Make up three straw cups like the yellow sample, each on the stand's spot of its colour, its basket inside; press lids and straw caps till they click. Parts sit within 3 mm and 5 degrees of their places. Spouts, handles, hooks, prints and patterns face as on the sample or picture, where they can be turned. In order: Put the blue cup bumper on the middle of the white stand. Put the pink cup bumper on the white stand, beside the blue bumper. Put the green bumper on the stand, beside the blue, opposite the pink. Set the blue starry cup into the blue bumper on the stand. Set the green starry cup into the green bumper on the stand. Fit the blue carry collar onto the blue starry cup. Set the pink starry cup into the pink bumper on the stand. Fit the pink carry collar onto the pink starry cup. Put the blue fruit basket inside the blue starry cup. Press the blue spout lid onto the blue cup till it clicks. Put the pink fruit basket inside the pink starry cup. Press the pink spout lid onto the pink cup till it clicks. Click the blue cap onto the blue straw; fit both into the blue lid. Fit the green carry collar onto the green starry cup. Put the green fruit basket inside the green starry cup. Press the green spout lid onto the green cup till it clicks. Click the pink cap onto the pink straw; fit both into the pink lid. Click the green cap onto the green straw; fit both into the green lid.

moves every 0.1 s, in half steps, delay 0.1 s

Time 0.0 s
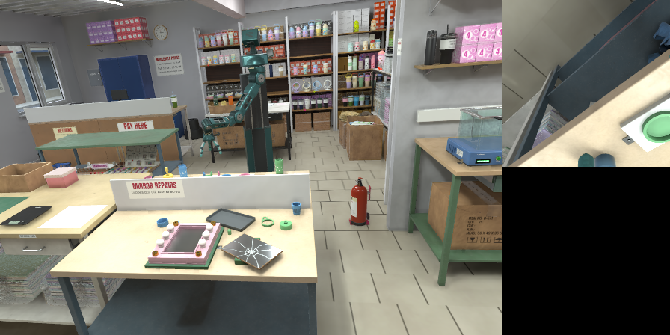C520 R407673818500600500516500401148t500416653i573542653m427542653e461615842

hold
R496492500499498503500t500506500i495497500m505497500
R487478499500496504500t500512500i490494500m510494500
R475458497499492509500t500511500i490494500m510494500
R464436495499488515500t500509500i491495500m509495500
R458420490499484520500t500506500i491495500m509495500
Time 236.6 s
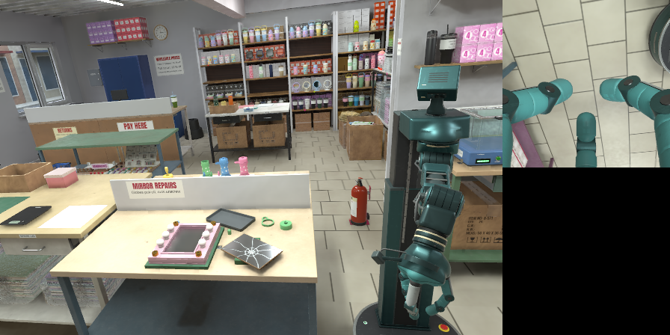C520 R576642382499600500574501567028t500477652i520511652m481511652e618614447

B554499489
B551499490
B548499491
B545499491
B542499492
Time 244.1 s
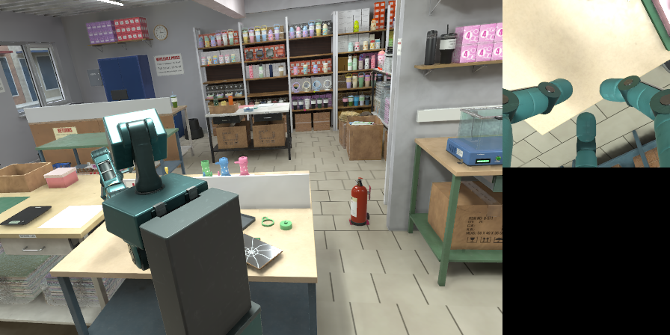C520 R336643565500600501525501403028t500477652i520511652m480511652e374614497

hold
hold
hold
hold
hold
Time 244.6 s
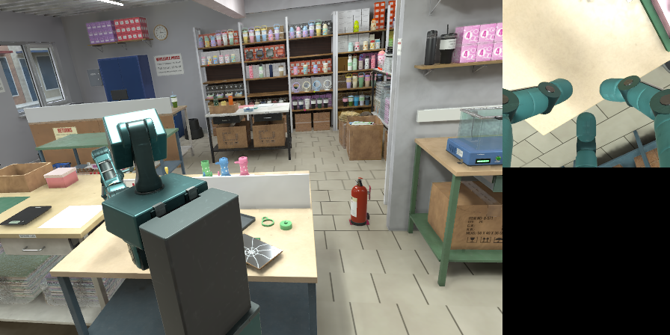C520 R337642565500600501525501403028t500477652i520511652m480511652e374614498

hold
hold
hold
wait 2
B500500496
B501500488
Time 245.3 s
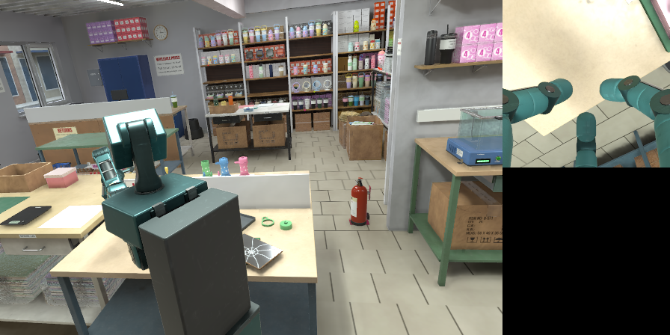C520 R337642565500600501525501403028t500477652i520511652m480511652e374614498

B503500479
R503500501 B504500470
B504500463
R501502504 B505500455
R503500501 B506500447
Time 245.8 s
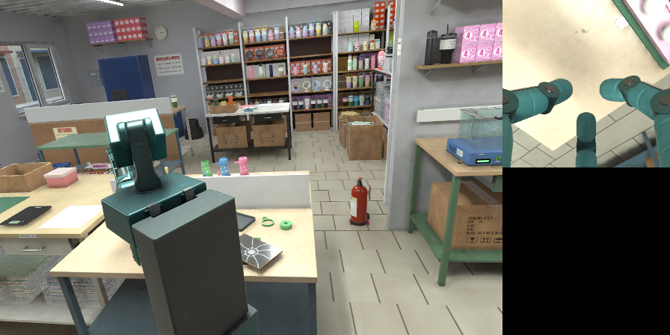C520 R351643576500600501515501401028t500477652i520511652m480511652e380614504

B506500440
R503500501 B507500434
B508499429
B508499425
B508499421
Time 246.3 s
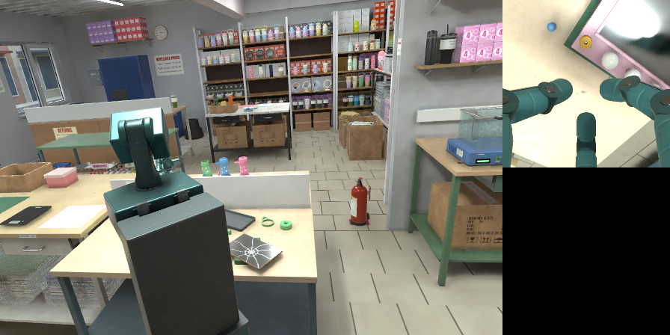C520 R390642594500600501491501400028t500477652i520511652m480511652e399614517

B508499419
B509499416
R502500499 B509499415
B509499415
B509499415
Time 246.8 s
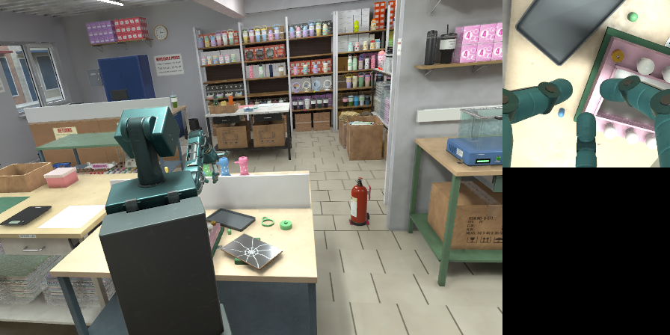C520 R442642603501600501462501408028t500477652i520511652m480511652e428614526

B509499417
B509499420
B508499423
B508499427
B507499432
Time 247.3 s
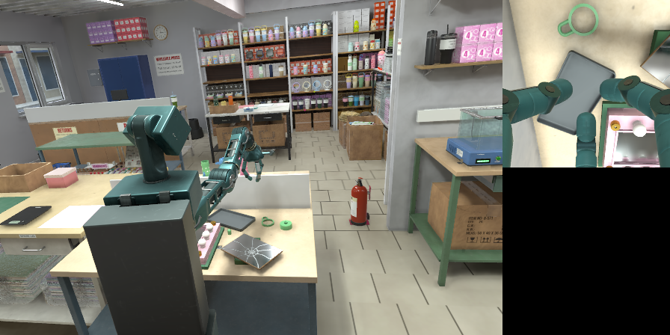C520 R495643596501600501436501423028t500477652i520511652m480511652e459614527

B506499438
R498500501 B505499444
B505499451
R496498501 B505499458
B504499467
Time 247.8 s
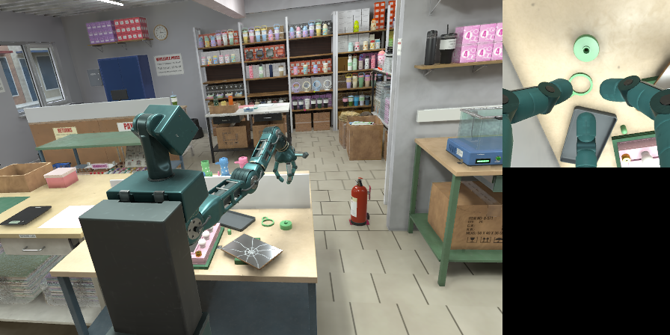C520 R529642582501600501422501438028t500477652i520511652m480511652e481614522

B502499475
B501499483
R496500500
hold
hold
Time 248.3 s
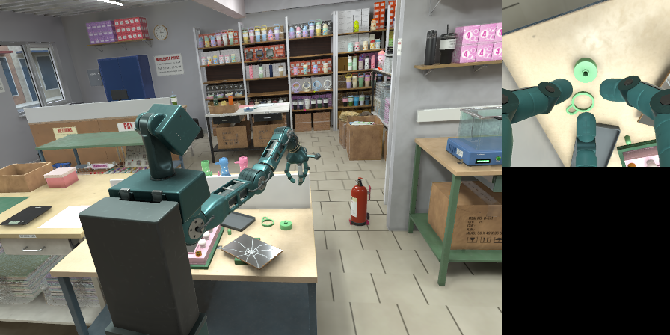C520 R538642577501600501418501443028t500477652i520511652m480511652e488614519

hold
hold
hold
R482504505500496500500 B500500500
R457512512502492499500
R426522520501486497500
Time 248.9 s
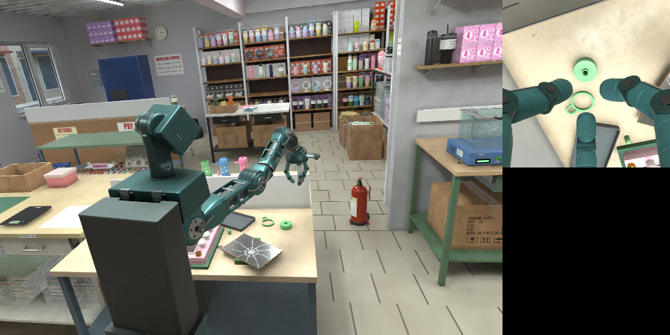C520 R537643577501600501418501442028t500477652i520511652m480511652e488615519

R404528524501482497500
R387532530501478497500
R381534531501476497500
R381536531501474497500
R383536530502474499500
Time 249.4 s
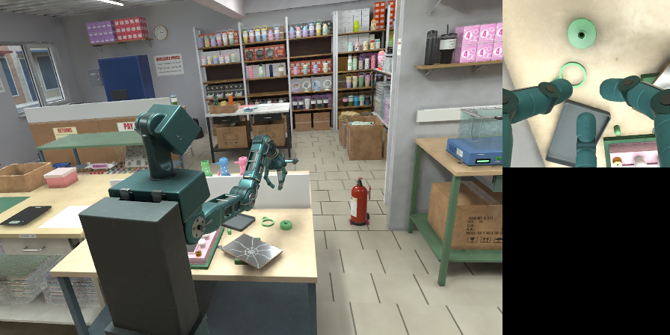C520 R512650584504600503429505429028t500477652i520511652m480511652e475635524

R381534531503474501500
R381534531504476499500
R381534531504476499500
R381534531504476499500
R380534529503474501500
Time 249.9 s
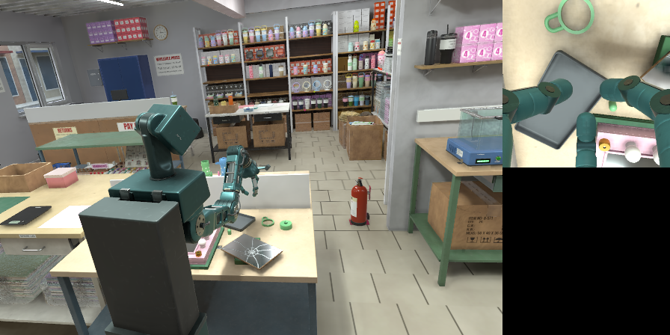C520 R481659592504600507447508415028t500477652i520511652m480511652e457648526

R382534526503474501500
R382536526504474499500
R382534526504474499500
R379534525504474499500
R379534525504474499500
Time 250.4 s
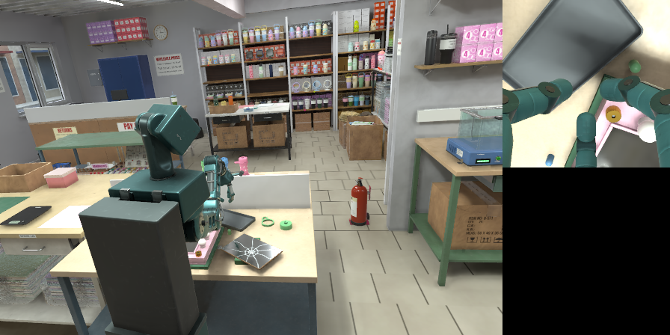C520 R450668599504599510469511406028t500477652i520511652m480511652e440654526

R380536522504474499500
R380534522504476500500
R380534522504478500500
R379534521503478501500
R379534521503476501500
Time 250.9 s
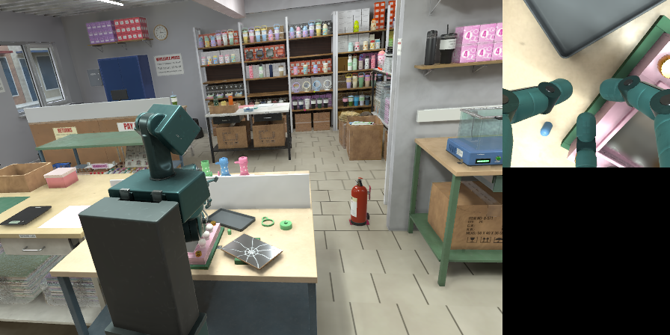C520 R418677606502599514491514401028t500477652i520511652m480511652e425656524

R381534520505478502500
R387536518505480502500
R396538514504482500500
R423536510504486500500
R453532507503492501500
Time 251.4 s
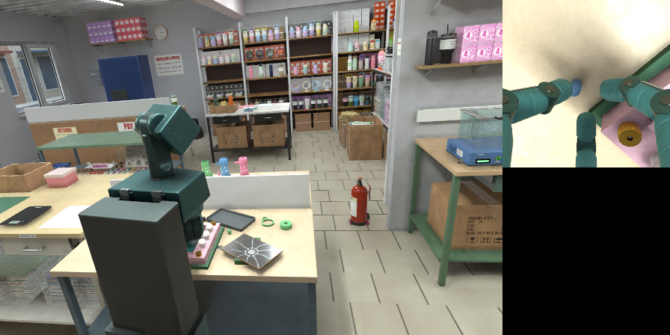C520 R388687610499599516510516402028t500477652i520511652m480511652e411650524

R480520503
hold
hold
hold
R506516504
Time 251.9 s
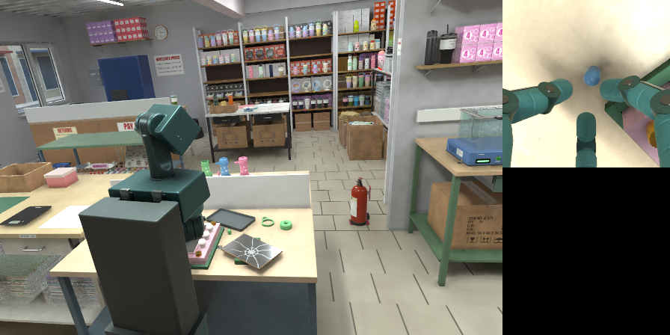C520 R381691611498599517513517402028t500477652i520511652m480511652e408648523

R510534509501498502500
R509544507
R505542502t500502500i498499500m501499500
R502532499t500504500i496498500m503498500
R500522500
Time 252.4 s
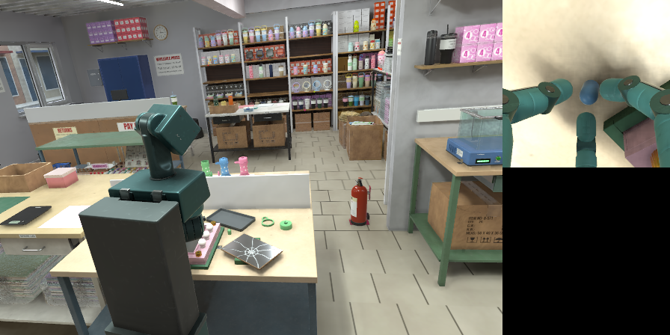C520 R382699613497598517514517403028t500478652i519511652m481511652e410649524

R500512500t500504500i496498500m504498500
Rt500504500i496498500m504498500
Rt500504500i496498500
Rt500504500i496498500m504498500
Rt500500499i499500500m501500500
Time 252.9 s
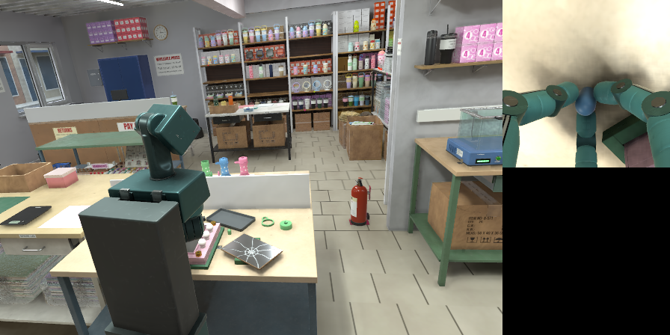C520 R383702612497598517514518403016t500484652i514508652m485509652e410649523

Rt500508496i489494494m511494494
Rt500517491i479488486m521488486
R500490500t500522488i472484479m527484480e499492498
R500474500e500476500
R500456500i474485480e500462500
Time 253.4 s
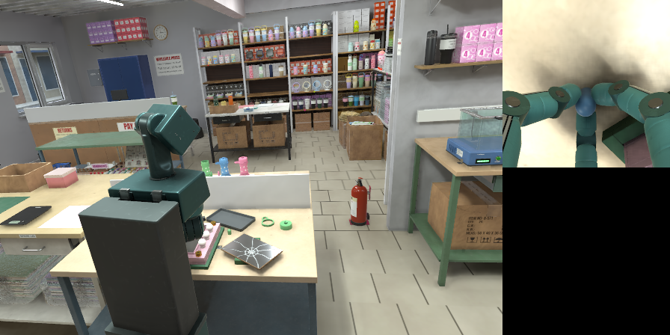C520 R383702612497598517514518403011t500486651i512507652m487507651e410649523

R500448500e500458500
R500454500e500460500
R500460500e499462498
R500462500e499462498
R500464500e499462498
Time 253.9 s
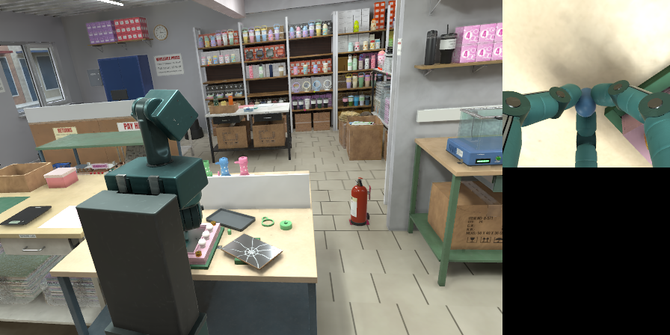C520 R382690612497598517514518403011t500486651i512507651m487507651e410639523

R500474500e499462498
Re499476498
hold
hold
hold
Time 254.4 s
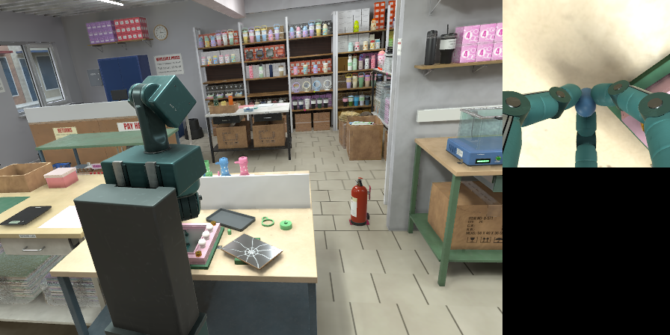C520 R382685612497598517514518403011t500486651i512507651m487507651e410632523

hold
R502478499t500524485i470483476m530482476
R500452500t500532476i462478462m538478462
R500418500t500533475i461477460m539477460
R499390498500502500500m540477460
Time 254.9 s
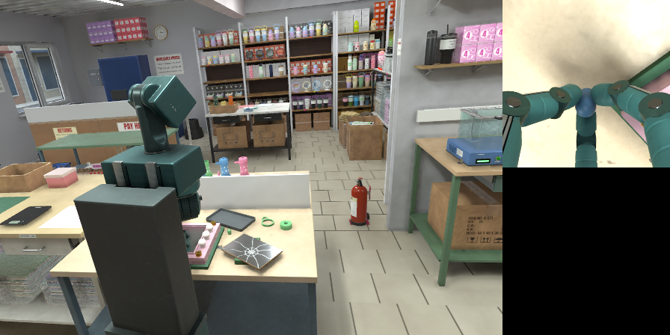C520 R382681613497598518514518403010t500487651i511507651m487507651e410632523

R499372498t500531477
R497370499
R497372499499500503500
R499380498
R502406499
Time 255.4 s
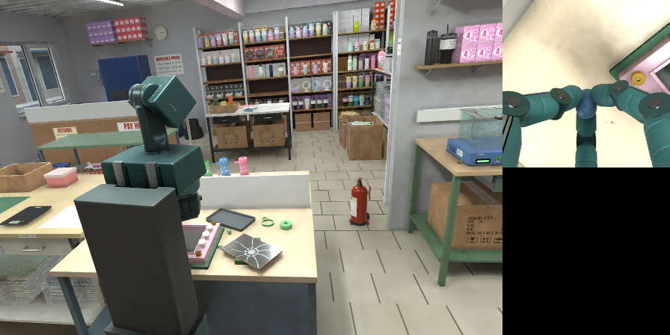C520 R382649612496598518513518402010t500488650i511506651m487507651e408620527

R500434500
R500468500
hold
hold
hold
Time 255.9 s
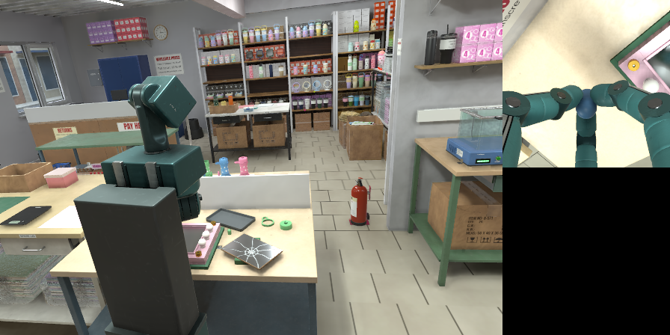C520 R382634612496598517513518402010t500488650i511506651m487507651e407610529

hold
B500500499
B500500495
B500500488
B499500481
B499500475
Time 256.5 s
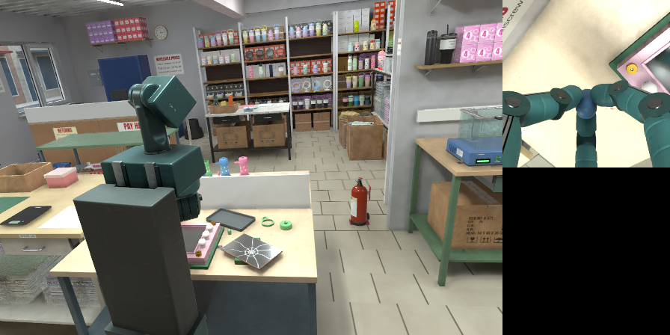C520 R386635613496598518511518402010t500488650i511506651m487507651e409610530

R504498499500502500500 B499500469
Ri460479461m541477459 B499500463
Rt500531478i460479461 B499500458
R503500501i460479461 B499500453
Ri460479461 B498500448
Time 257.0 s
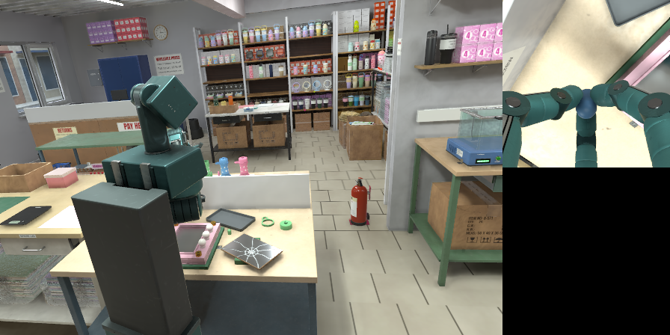C520 R409634617499598518497518402010t500488650i511506651m487507651e420610531

Ri460479461m541477459 B498500442
Ri460479461m541477459 B498500437
Ri460479461m541477459 B498500433
R502500499i460479461m541477459 B498500429
Ri460479461 B498500426
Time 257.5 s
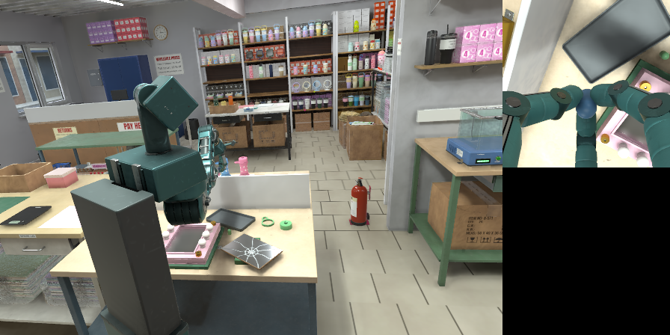C520 R451634616503598518475518405010t500488650i511506651m487507651e442610530

Ri460479461 B497500422
Ri460479460 B497500419
Ri460479460m541477458 B497500417
Ri460479460m541477458 B498500415
R502500499i460479460m541477458 B497500413
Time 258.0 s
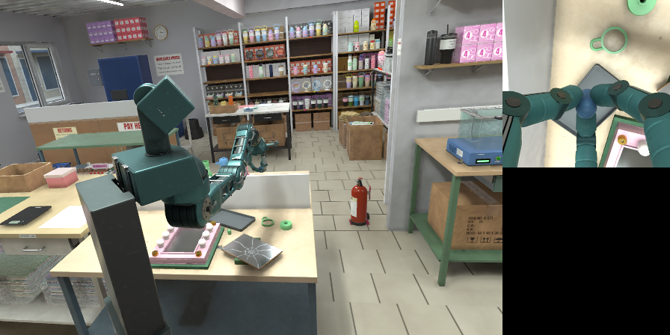C520 R503634601508598516449518416010t500488650i511506651m487507651e469610522

Ri460479460m541477458 B497500411
Ri460479460m541477458 B497500410
R499498498i460480460m541477458 B498500410
Ri460480460m541477458 B497500411
Ri460480460m541477458 B497500412
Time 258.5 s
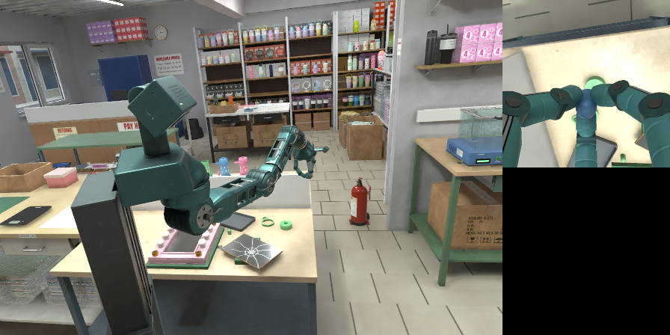C520 R553634568512598513425518436010t500488650i511506651m487507651e495610504

Ri460480460m541477458 B497500412
Rt499530478i460480460m541477458 B497500413
Ri460480460m541477458 B497500415
Ri460480460m541477458 B497500418
Ri460480460m541477458 B498500421
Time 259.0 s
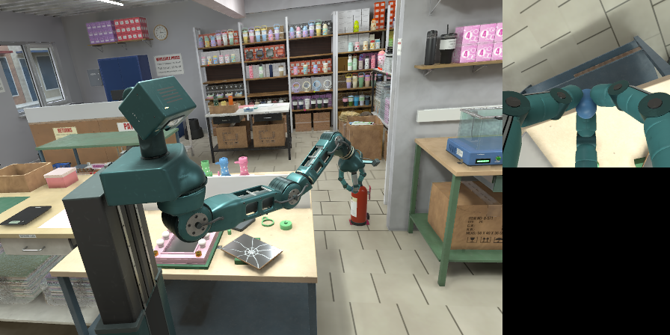C520 R589634523516598508409518463010t500488650i511506651m487507651e514610479

Rt499530478i460480460m541477458 B498500425
Ri460480460m541477458 B498500428
R499500503i460480461m541477458 B497500432
Ri460480461m541477458 B498500436
Ri460480461m541477458 B498500440
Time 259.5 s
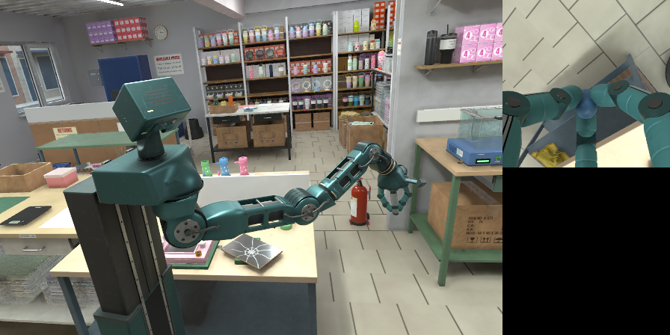C520 R607635477517598504402518488010t500488650i511506651m487507651e524610454

Ri459480460m541477457 B498500446
Ri459480460m541477457 B498500452
Ri459480460m541477457 B499500457
Ri459480460m541477457 B499500462
R499500503t499530479i459480460m541477457 B499500468
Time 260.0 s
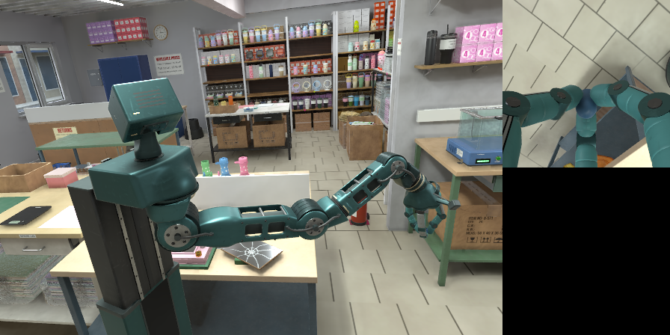C520 R612634444518598501402518506010t500488650i511506651m487507651e526610435

Rt499530479i459480460m541477457 B499500474
Rt499530479i459480460m541477457 B499500480
Rt499530479i459480460m541477457 B499500487
R501500502t499530479i459480460m541477457 B500500493
Rt499530479i459480460m542477457
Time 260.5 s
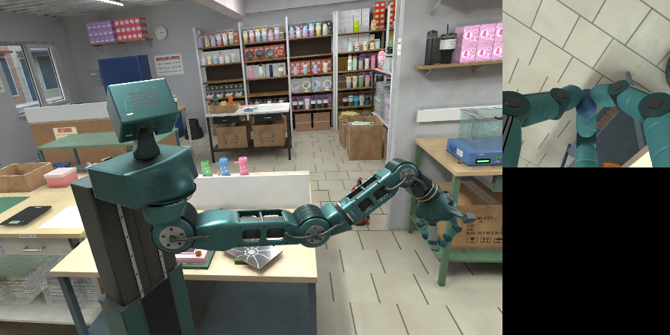C520 R612634430518598499402518513010t500488650i511506651m487507651e526610427

R501500502t499530479i459480460m542477457
Rt499530479i459481460m542477457
Rt499530479i459481460m542477457
Rt499530479i459481460m542477456
Rt499530479i459481460m542477456
Rt499530479i459481460m542477457
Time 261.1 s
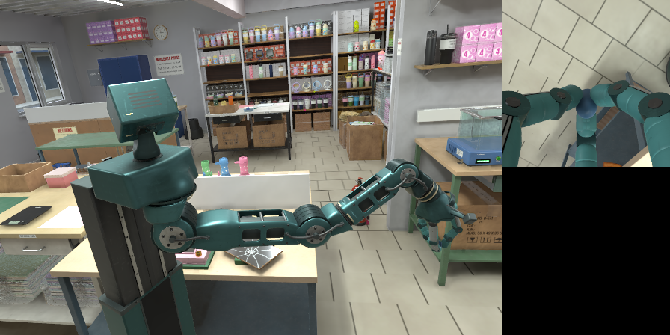C520 R612634430518598499403518514010t500488650i511506651m487507651e526610426

Rt499530479i459481460m541477457
Rt499530479i459481460m542477456
Rt499530479i459481460m542477456
Rt499529479i459481460m542477456
Rt499529479i459481460m542477456 B502500502
Rt499529479i459481460m542477456 B506500505
Ri459481460m542477456 B510500510
Ri459481460m542477456 B514500515
Ri459481460m542477456 B519500519
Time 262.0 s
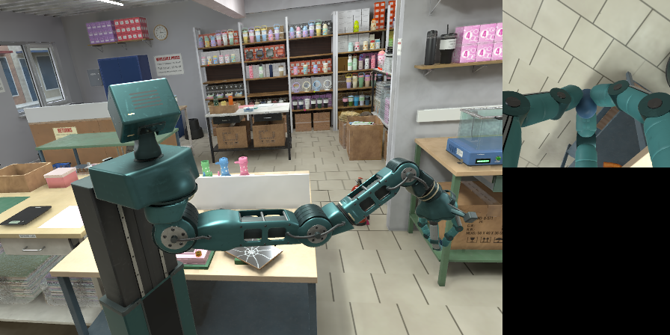C520 R614634431518598499402518512010t500488650i511506651m487507651e528610426

Rt499529480i459481460m542477456 B523501523
Rt499529480i459481460m542477456 B527501527
R501502502t499529480i459481460m542477456 B531501530
Rt499529480i459481460m542477456 B535501532
Rt499529480i459481460m542477456 B539501537
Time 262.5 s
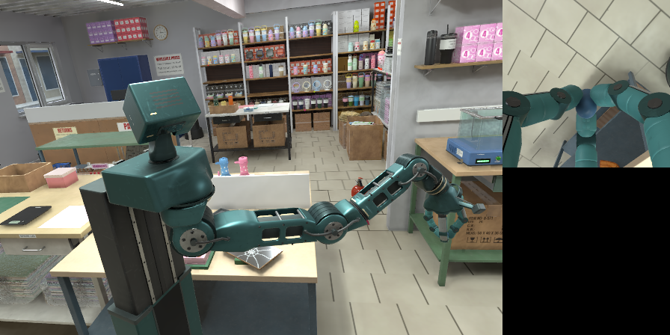C520 R624634440518598501402518504010t500488650i511506651m487507651e538610429

R503500501t499529480i459481460m542477456 B542502541
Rt499529480i459481460m542477456 B546502545
Rt499529480i459481460m542477456 B549502547
Rt499529480i459481460m542477456 B553503549
Rt499529480i459481460m542477456 B556503553
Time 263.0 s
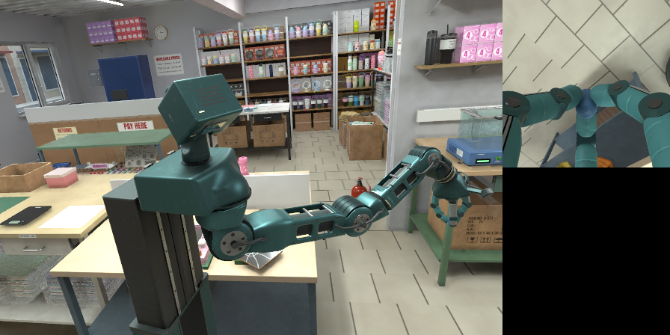C520 R639634460518598504402518489010t500488650i511506651m487507651e557610435

Rt499529480i459481460m542477456 B559503554
Rt499529480i459481460m542477456 B561503556
Rt499529480i459481460m542477456 B564504561
Rt499529480i459481460m542477456 B567504564
Rt499529480i459481460m542477455 B569504564
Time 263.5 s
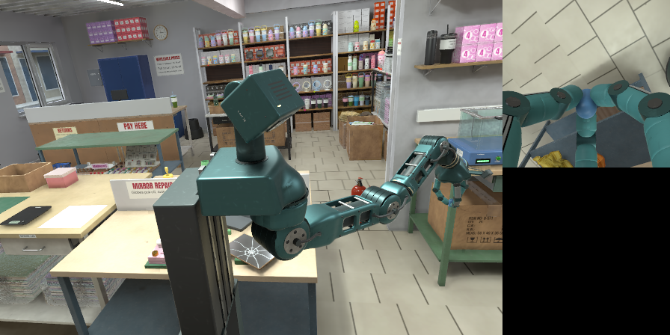C520 R656634489516598507407518469010t500488650i511506651m487507651e580610448

R501502502t499529480i459481460m542477455 B570505565
Rt499529480i459481460m542478456 B572505568
Rt499529480i459481460m542478456 B574505569
Rt499529480i459481460m542478456 B576505569
Rt499529481i459481460m542478456 B577506572
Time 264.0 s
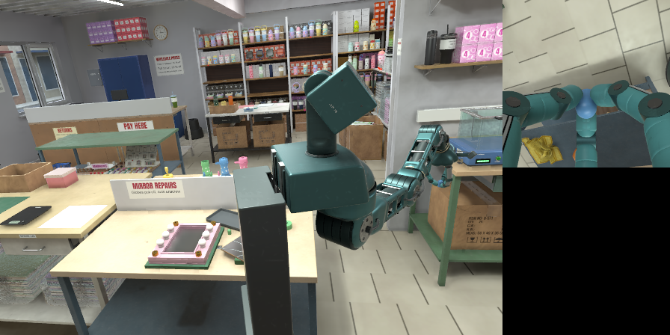C520 R668634528514598511417518447010t500488650i511506651m487507651e604610469

Rt499529481i459481460m542478456 B578506573
Rt499529481i459481460m542478456 B578506573
Rt499529480i459481460m542477455 B578506572
Rt499529480i459481460m542477455 B579506573
Rt499529480i459482460m542478455 B579506572
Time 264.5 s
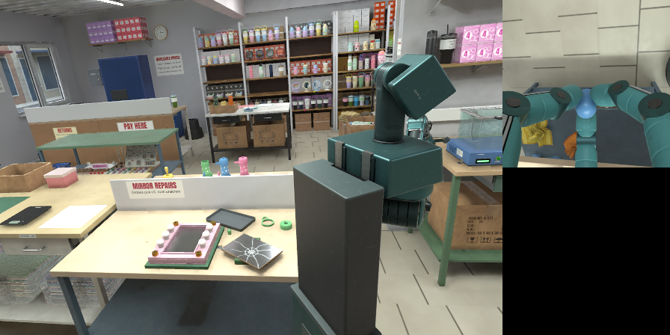C520 R669634572511598514434518427010t500487650i511506651m487507651e623610498

Rt499529481i459482461m542478456 B578506572
R499500503t499529480i459482460m542478456 B578506573
Rt499529480i459482460m542478456 B577506572
Rt499529480i459482460m542478456 B576506570
Rt499529480i459482460m542478456 B574506569
